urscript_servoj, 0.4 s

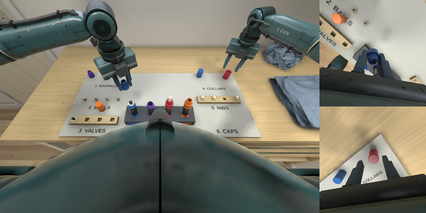R joints 84 41 -90 58 -92 85 -138, 587 -348 80, 0 0 -100, -42 -91 0, 46. L joints 86 40 -83 113 88 -95 108, 409 130 145, 1 0 -100, 57 -82 1, 28. Torso joints 365. Base. Head 0 57. Camera 99 0 480, 54 0 -84, 0 -100 0
servoj([1.4700, 0.7152, -1.5647, 1.0125, -1.6001, 1.4789, -2.4057]) # right
rq_move(149) # right
servoj([1.5072, 0.6905, -1.4554, 1.9726, 1.5441, -1.6513, 1.8807]) # left
rq_move(190) # left
set_torso([0.365])
set_base([0.000, 0.000, 0.0000])
set_head([0.0024, 0.9990])

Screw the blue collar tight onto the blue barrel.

servoj([1.4736, 0.7154, -1.5644, 1.0142, -1.6001, 1.4828, -2.4043]) # right
servoj([1.5568, 0.6509, -1.4264, 2.1624, 1.6278, -1.6832, 2.2198]) # left
rq_move(255) # left
set_torso([0.363])
